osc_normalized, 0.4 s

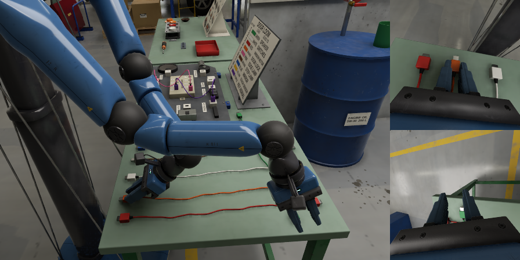R 698 -304 101, 41 -14 -90, -89 -28 -36, 32. L 239 -199 27, -77 -14 -62, -18 98 0, 18. Base. Camera 521 -730 634, -13 82 -56, 99 13 -4

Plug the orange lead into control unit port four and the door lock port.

[0.019, 0.047, -0.028, -0.035, -0.037, 0.093, 0.32, 0.011, 0.034, 0.174, -0.088, -0.266, -0.047, 1.00, 0.000, 0.000, 0.000]
